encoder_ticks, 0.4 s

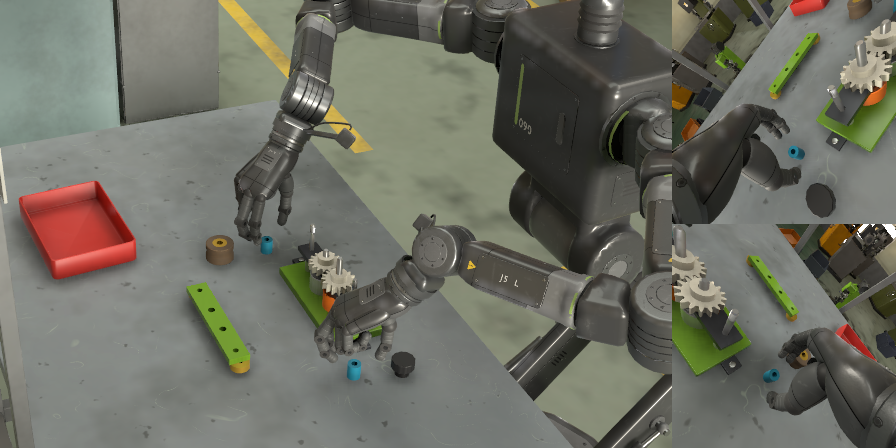R joints 84 56 -94 117 55 -55 47, 470 -173 48, 0 0 -100, 91 41 0, 53, tips 15 13 124, 24 80 126, 7 80 125, -10 40 66, -21 39 59. L joints 80 54 -89 116 54 -57 46, 472 160 48, 0 0 -100, -90 43 0, 52, tips 15 -13 124, 24 -80 125, 6 -80 126, -10 -41 66, -21 -39 60. Torso joints 286. Base. Camera 1080 1219 1106, -39 -73 -57, -90 43 6
3006,2686,983,3378,2671,1425,2584,53,15,13,124,24,80,126,7,80,125,-10,40,66,-21,39,59,2960,2665,1039,3372,2661,1400,2568,52,15,-13,124,24,-80,125,6,-80,126,-10,-41,66,-21,-39,60,286,0,0,2048

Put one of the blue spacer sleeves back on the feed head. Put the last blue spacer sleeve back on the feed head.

2985,2676,957,3362,2630,1456,2605,18,15,30,124,24,59,126,7,61,125,-10,41,66,-21,39,59,2926,2658,1030,3357,2622,1424,2578,18,15,-30,124,24,-61,125,6,-59,125,-10,-41,66,-21,-39,60,286,0,0,2048
